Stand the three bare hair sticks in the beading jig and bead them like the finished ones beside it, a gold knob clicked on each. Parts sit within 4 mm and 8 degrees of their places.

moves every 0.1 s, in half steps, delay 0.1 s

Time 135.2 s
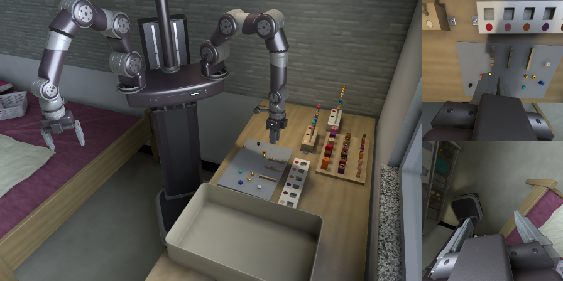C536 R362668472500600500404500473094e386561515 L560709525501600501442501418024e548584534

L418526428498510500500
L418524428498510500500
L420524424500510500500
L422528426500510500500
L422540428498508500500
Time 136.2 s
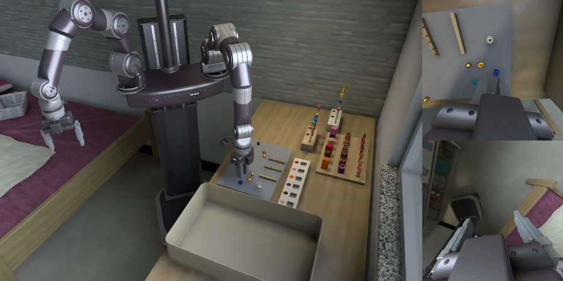C536 R362668472501600500404501473094e386561515 L523727491501600501433501426024e518602505

hold
hold
hold
hold
L502498502
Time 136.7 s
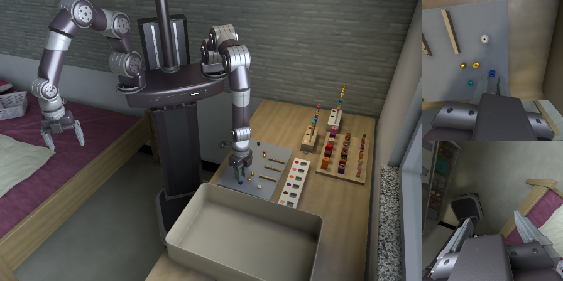C536 R362668472501600500404501473094e386561515 L522728490500600500433500426024e517603505

hold
L502498504
hold
L502500502
hold
L500508502
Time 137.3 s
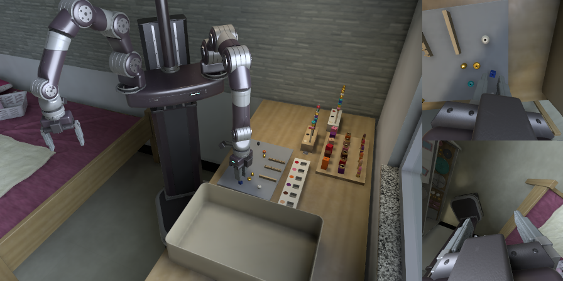C536 R362668472501600500404501473094e386561515 L522728490500600500433500426024e518603505

L500524502
L500536502
L500536502
L500526500
L500514500
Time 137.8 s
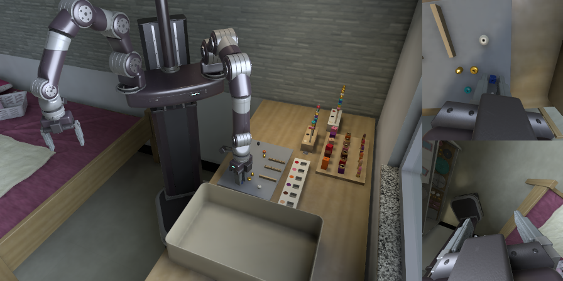C536 R362668472501600500404501473094e386561515 L522736490500600500433500426024e518610504

L500506502
hold
hold
L502498502500500500476
hold
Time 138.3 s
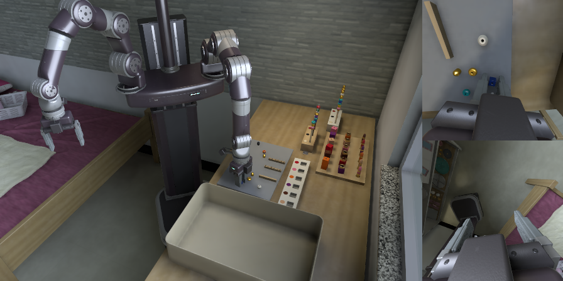C536 R362668472501600500404501473094e386561515 L522737490500600500433500426024e518612504

hold
hold
L500494502
L504466504
L511436509
L534422525500498500500
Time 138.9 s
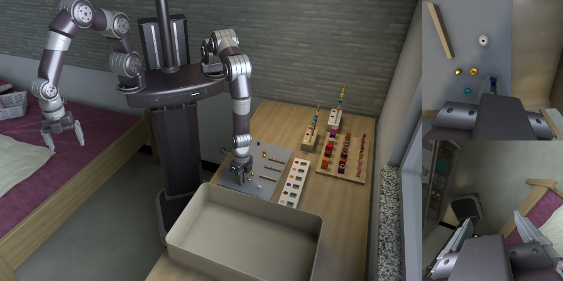C536 R362668472501600500404501473094e386561515 L523734490500600500433500426013e518609504

L559424540500494500500
L578434552500490500500
L587444560502488500500
L591448561502488500500
L591448561502490500500
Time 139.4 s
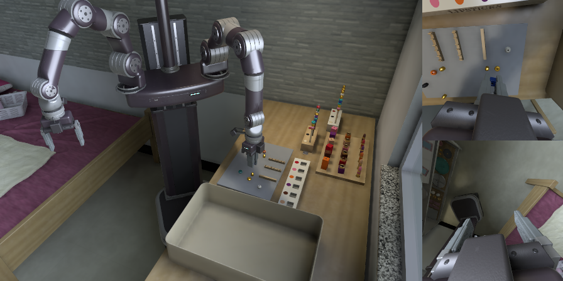C536 R362668473501600500404501473094e386561515 L537717500500600499437500422013e530592514

L589450561502490500500
L591448563502488500500
L591448561502488500500
L589450561502488500500
L589450561502488500500
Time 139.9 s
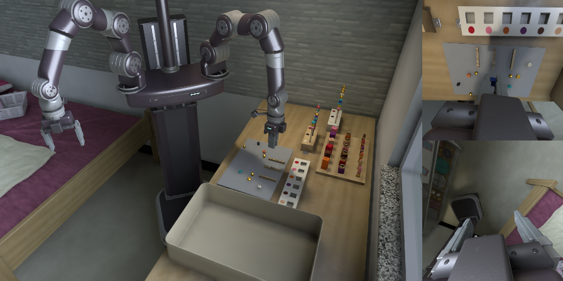C536 R362668473501600500404501473094e386561515 L560704515500600499445500417013e544581531

L589450563502488500500
L589448561500490498500
L591448561500490498500
L591450563502490500500
L591454563502488500500
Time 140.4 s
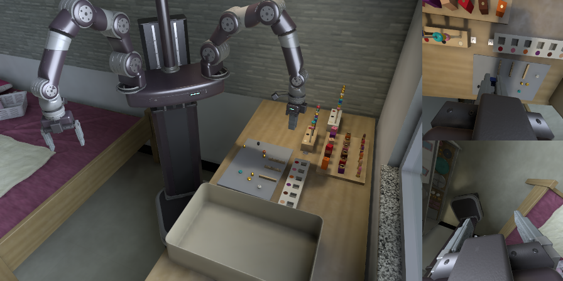C536 R362668472501600500404501473094e386561515 L583691531500600499453499412013e552574547

L593464563
L593476563502494498500
L581488556
L557496542
L532498524
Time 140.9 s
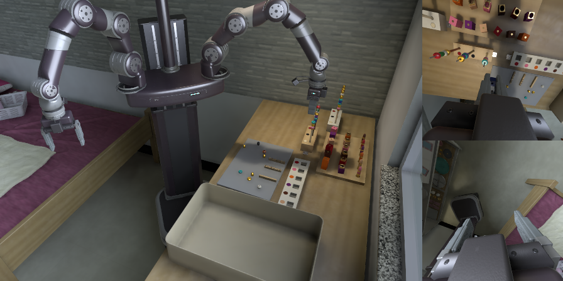C536 R362668473501600500404501473094e386561515 L605683546500600500459500409013e559576558

L511498509500500500500
hold
hold
hold
hold
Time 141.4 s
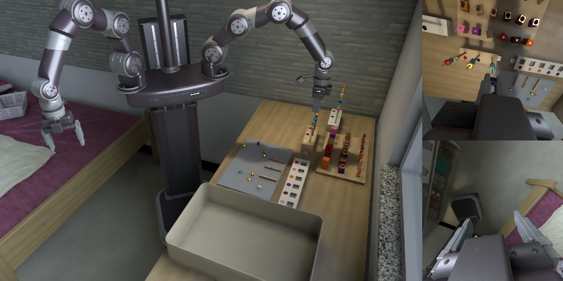C536 R362668473501600500404501473094e386561515 L610683549500600500459500409013e561577560

hold
L496498502
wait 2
L498498500
hold
L498506500
L500518502
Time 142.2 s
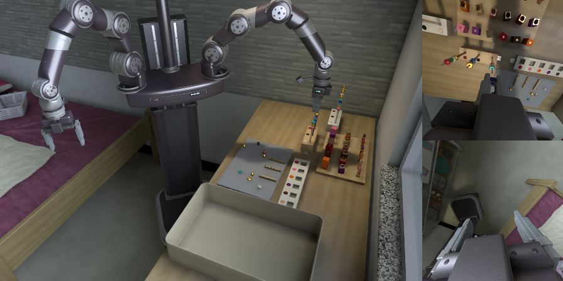C536 R362668473501600500404501473094e386561515 L609683549500600500459500409013e561577560

L500524502
L500522502
L498516500
L498514500
L498510502
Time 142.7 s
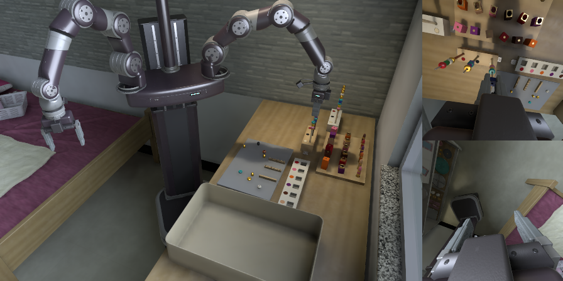C536 R362668473501600500404501473094e386561515 L610689549500600500459500409013e563581559

L498506502
hold
hold
hold
L498512502
L498528502
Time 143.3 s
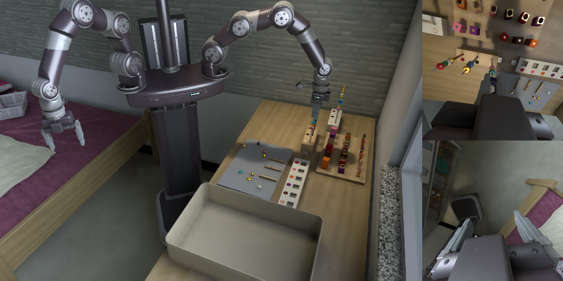C536 R362668473501600500404501473094e386561515 L610690549500600500459500409013e564582559

L498534502
L500526502500500498513
L498514502
hold
L498498502
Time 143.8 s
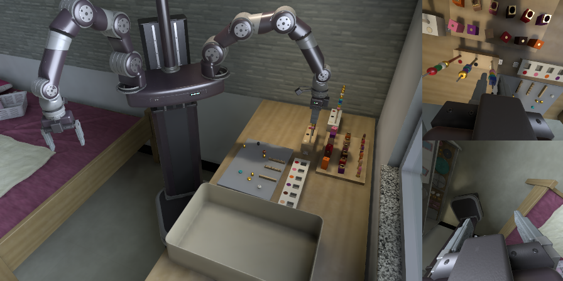C536 R362668473501600500404501473094e386561515 L610697549500600500459500409026e566586559

L494496504
L471492514
L443488520500498500500
L422494502500488500500
L410508475500478500500
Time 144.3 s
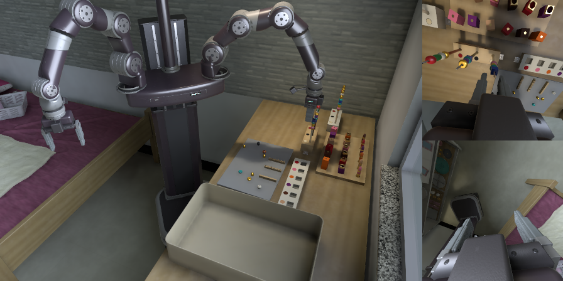C536 R363668473500600500404500473094e386561515 L602696552501600500460500408026e564583560

L410522451500472502500
L415528438500468502503
L417532432500466502500
L419532432498466500500
L417532432498464500500
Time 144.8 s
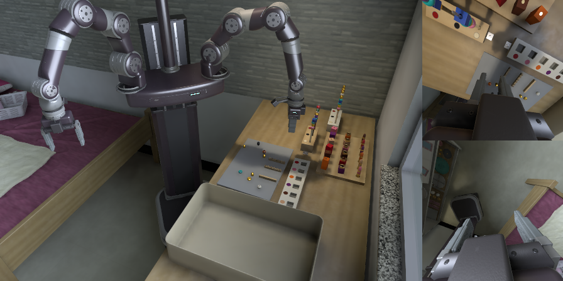C536 R362668472500600500404500473094e386561515 L580702537500600501486501401029e557580549

L417530434498466500500
L417532432498466500500
L418532430498466500500
L419532432500466502500
L417532432500464502500
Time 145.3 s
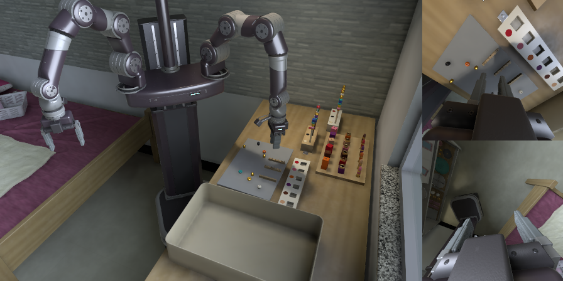C536 R362668472500600500404500473094e386561515 L560711519501600500517500401029e548585532

L419534432498464500500
L419536432498468500500
L423544436498476500500
L429552439498486500500
L442550452498494500500
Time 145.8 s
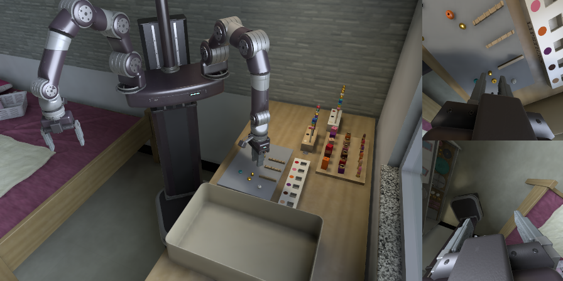C536 R362668472501600500404501473094e386561515 L539721502501600501542501409029e533594516

L459540467
L479524484
L494508494
hold
hold
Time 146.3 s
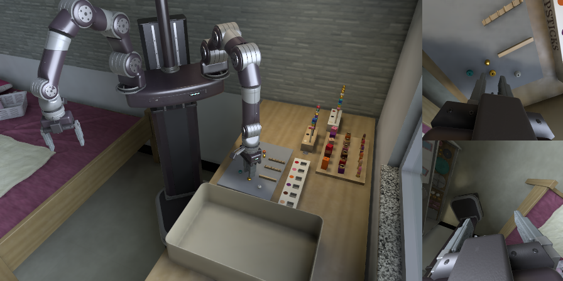C536 R362668472501600500404501473094e386561515 L532728496500600500544500410029e526603509

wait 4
L502498502
hold
hold
hold
L500516500
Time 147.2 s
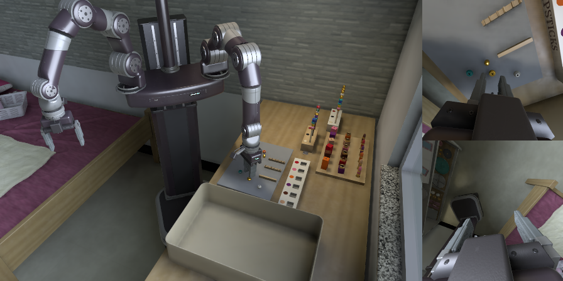C536 R362668472501600500404501473094e386561515 L532728496500600500544500410029e526603509

L500534500
L500540502
L500534502
L500522502
L500510502
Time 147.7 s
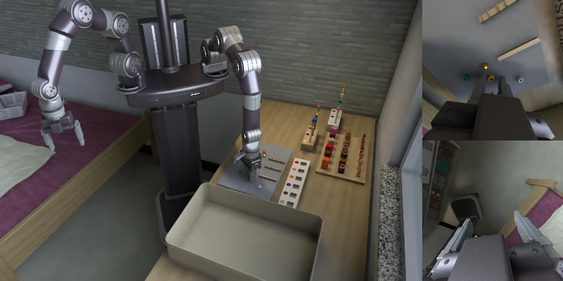C536 R362668472501600500404501473094e386561515 L532735495500600500544500410029e526610508

L500502502
hold
L500498502500500500471
hold
hold
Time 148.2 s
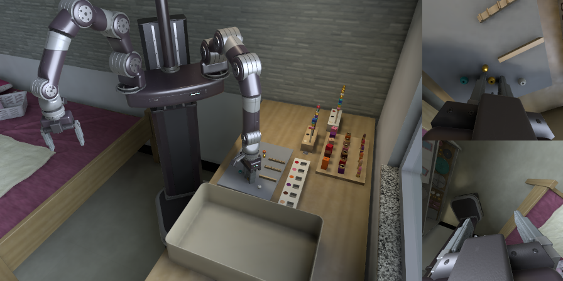C536 R362668472501600500404501473094e386561515 L532737495500600500544500410029e527611508

hold
L500494502
L502468506
L509438509
L528422526500508500500
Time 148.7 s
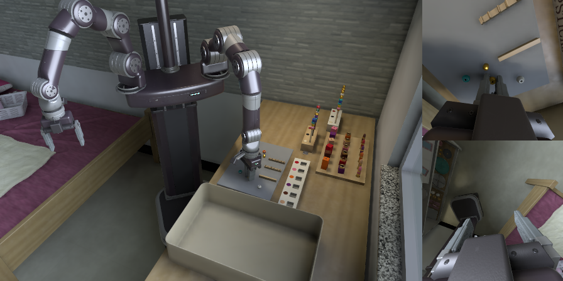C536 R362668472501600500404501473094e386561515 L533733496501600500544500410016e527609508

L548422545500518500500
L563434559500526502500
L573442565502530502500
L577448568502530500500
L576448570502530500500
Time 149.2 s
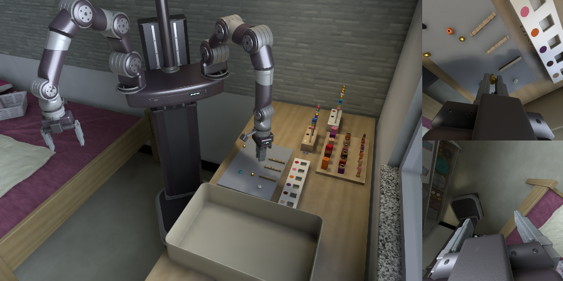C536 R362668473501600500404501473094e386561515 L546716508500600500526500403016e536591519

L578446570502530500500
L575448568502530500500
L578448570500530500500
L576448570500530500500
L576448570502530500500
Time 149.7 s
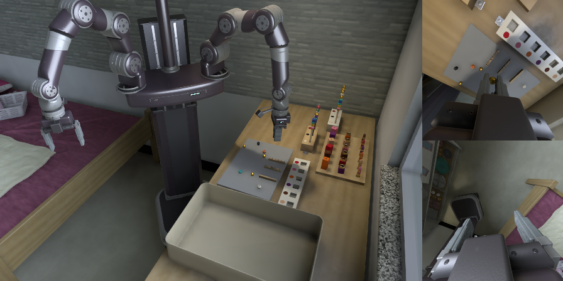C536 R362668473501600500404501473094e386561515 L566702526500600499499499400016e548580537

L578448570502532498500
L578448570502532498500
L578448570502530500500
L578450572502530500500
L578454572502530500500
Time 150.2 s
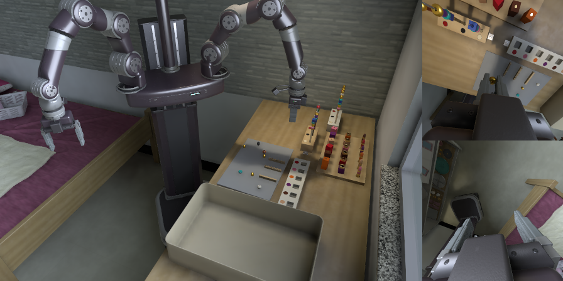C536 R362668473501600500404501473094e386561515 L585689544500600499472499404016e553572554

L580464574502522500500
L582476576502512500500
L584488578500506498500
L584498578
L584500578
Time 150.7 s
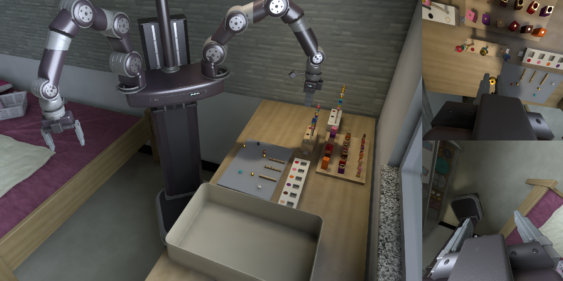C536 R362668473501600500404501473094e386561515 L605683563500600499459499409016e559573567

L582500574
L565500561
L546500545
L524500522
L509498509
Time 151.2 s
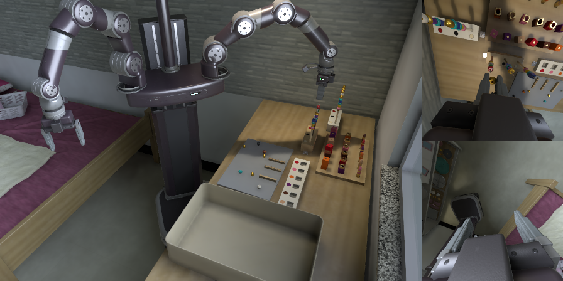C536 R363668473501600500404501473094e386561515 L622683578500600499459499409016e567583576

hold
hold
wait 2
L496498500
hold
hold
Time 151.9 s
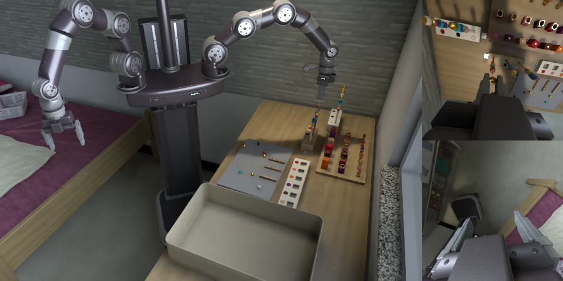C536 R362668473501600500404501473094e386561515 L622683578500600500459500409016e567583576

hold
L498512500
L500524502
L500524502
L500518502
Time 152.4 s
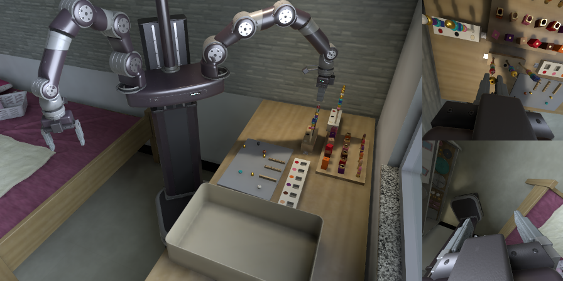C536 R362668473501600500404501473094e386561515 L622686578500600500459500409016e568585576

L498516500
L498514500
hold
hold
hold
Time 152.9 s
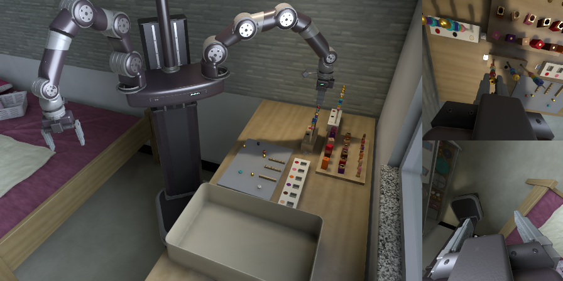C536 R362668473501600500404501473094e386561515 L622690578500600500459500409016e569588577

L496514500
L496526498500500500514
L498520498
hold
hold
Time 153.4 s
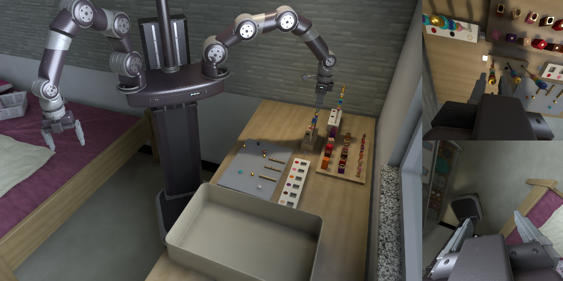C536 R363668473501600500404501473094e386561515 L622694578500600500459500409030e570590576

L492496503
L469492514
L444488522
L426492504
L418500476
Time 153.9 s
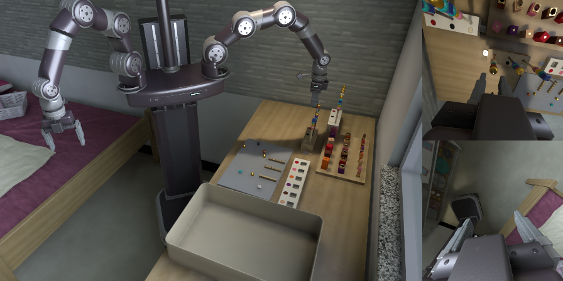C536 R363668473500600500404500473094e386561515 L615692580501600500459500409030e568586578

L421512444
L430520423
L435526413
L439526410500500502497
L439526412
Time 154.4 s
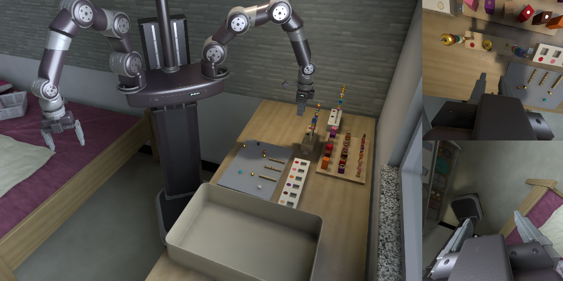C536 R362668473500600500404500473094e386561515 L596697563501600500459500409030e562580569

L437526411
L435526411
L435524411
L437524411
L439526412
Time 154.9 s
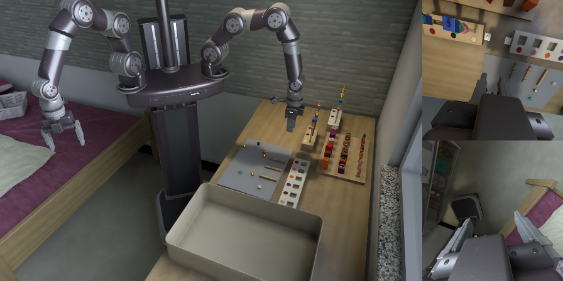C536 R362668473500600500404500473094e386561515 L581704540500600501459501409027e558582551

L437526411
L437526411
L437526411
L439526412
L437526413498500500500
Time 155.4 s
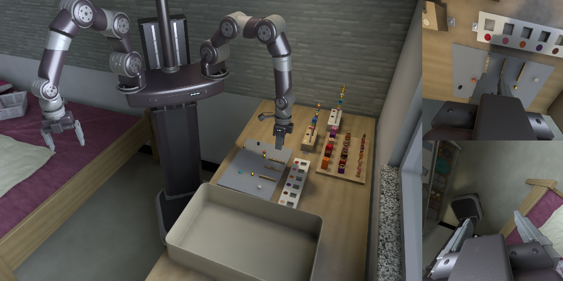C536 R362668472500600500404500473094e386561515 L565711517500600501459501409027e550587532

L437526411
L437528411
L439530410
L441540416
L448550424
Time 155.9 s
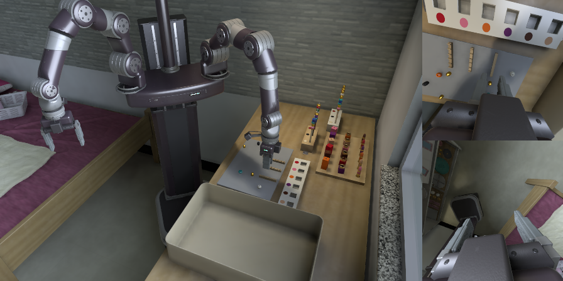C536 R362668472501600500404501473094e386561515 L549719494500600501459501409027e537595516

L457550439
L471538456
L484522475
hold
hold
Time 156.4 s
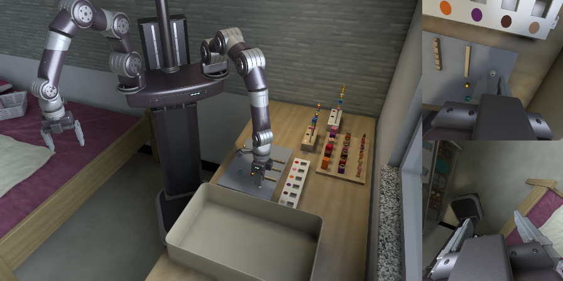C536 R362668472501600500404501473094e386561515 L541728482500600500459501409027e529607507

L500498502
hold
hold
hold
L502498502
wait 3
L500516502
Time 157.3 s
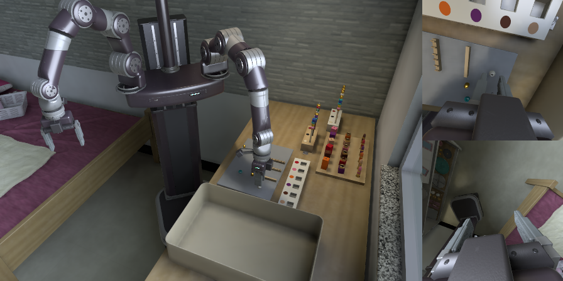C536 R362668472501600500404501473094e386561515 L542728482500600500459500409027e530607507

L500532504
L500540504
L502532502
L500520502
L500510502
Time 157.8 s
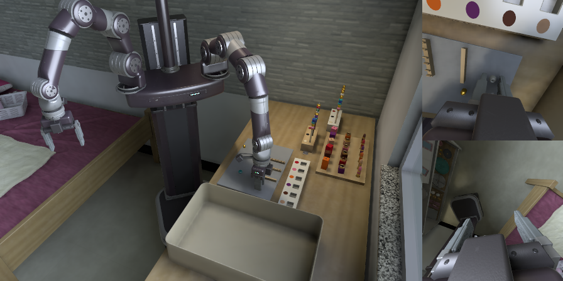C536 R362668472501600500404501473094e386561515 L542735483500600500459500409027e530614507

hold
hold
L500498500500500500473
hold
hold
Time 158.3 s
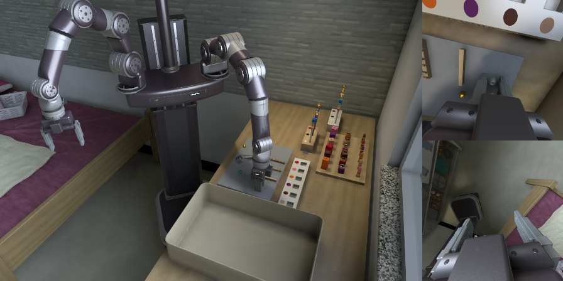C536 R362668472501600500404501473094e386561515 L542737483500600500459500409025e530615506

hold
L502494502
L504468506
L509438511
L524422528
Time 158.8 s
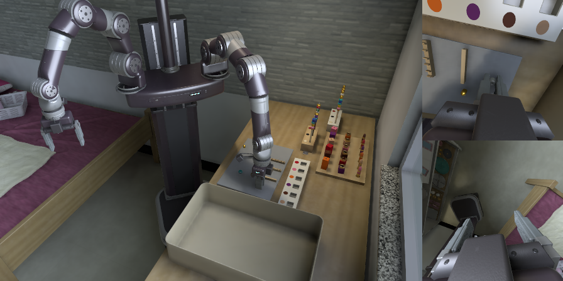C536 R362668472501600500404501473094e386561515 L542733483500600500459500409015e530613507

L542422547
L557432564
L566442573
L568448577
L568448575
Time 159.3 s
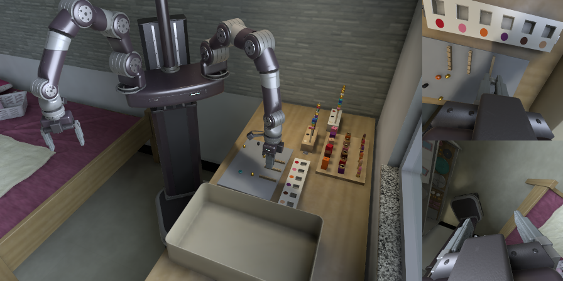C536 R362668473501600500404501473094e386561515 L555715497500600499459499409015e538595517

L570446577
L570446577
L568448575
L568448575
L570446577
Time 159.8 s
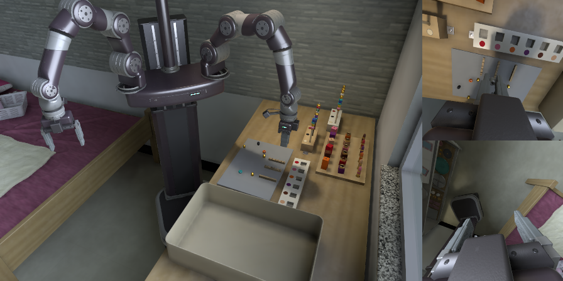C536 R362668473501600500404501473094e386561515 L572702515500600499459499409015e548583533

L570446577
L570446577
L570448577
L570452577
L572456579
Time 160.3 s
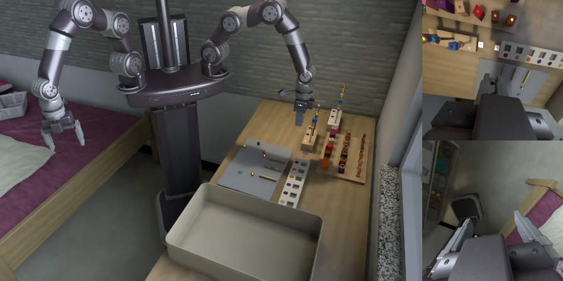C536 R362668473501600500404501473094e386561515 L590689535500600499459499409015e553575549

L575468583
L575480585
L575492583
L574498581
L561502568
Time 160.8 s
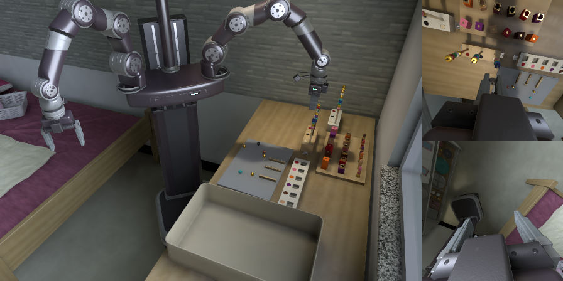C536 R362668473501600500404501473094e386561515 L609683555500600500459500409015e560576562

L544502551
L522500526
L507498512
hold
L498498500
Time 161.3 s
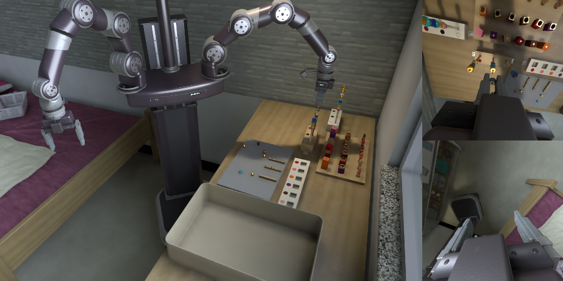C536 R362668473501600500404501473094e386561515 L617683564500600500459500409015e565581568

hold
hold
hold
L496498500
hold
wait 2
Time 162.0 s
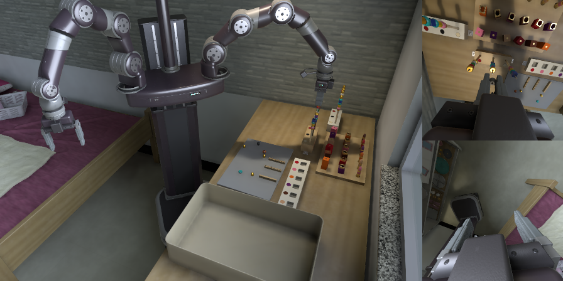C536 R362668473501600500404501473094e386561515 L616683564500600500459500409015e564580568

L498510502
L498522502
L498526500
L498520500
L498516500
L500512502
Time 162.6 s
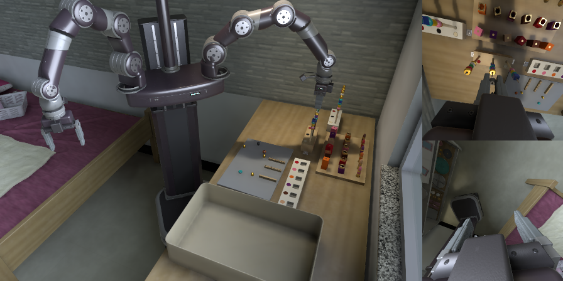C536 R362668473501600500404501473094e386561515 L616688564500600500459500409015e566583568

L500506502
hold
hold
hold
L496516500
L496530500500500500514
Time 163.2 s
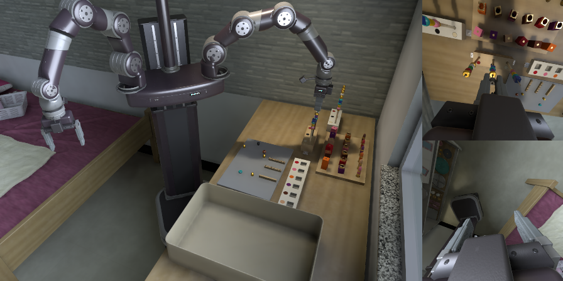C536 R362668473501600500404501473094e386561515 L616690564500600500459500409015e567585568

L496526500
hold
hold
L492496503
L469490514
